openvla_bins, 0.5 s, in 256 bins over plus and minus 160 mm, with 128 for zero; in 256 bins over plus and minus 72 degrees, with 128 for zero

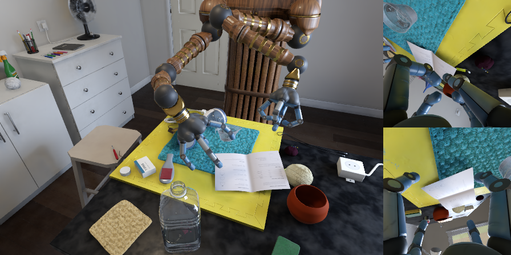R 78 94 902, 59 72 38, 79 -61 -7, 175, tips 0 -98 179, 97 0 179, 1 97 179, -97 0 179. L 365 1 1010, -31 95 8, 48 9 87, 9, tips 0 -3 177, 30 0 136, 0 -32 136, -29 0 138. Camera 1468, -3 -82 -57

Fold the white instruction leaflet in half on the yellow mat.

128 128 128 128 128 128 178 128 161 136 117 128 133 127 114 134 139 129 133 128 128 128 128 128 128 19 128 130 129 128 128 128 128 127 124 127 128 125
